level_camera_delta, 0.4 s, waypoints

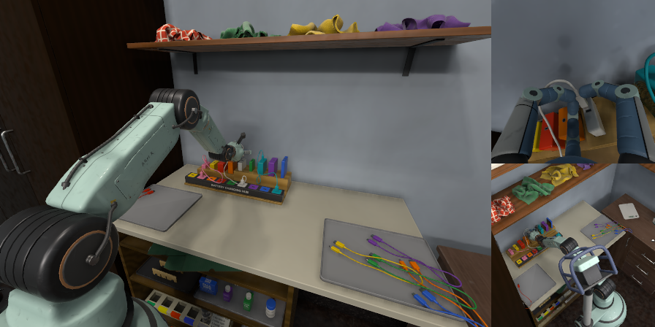R -20 394 1069, 33 31 89, 41 80 -44, 6, tips 0 -4 132, 16 9 133, -8 5 133. Base. Camera 551, 0 40 92, 100 0 0

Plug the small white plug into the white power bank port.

R500508499500500500494t500504497i492498496m508496494 B500500500
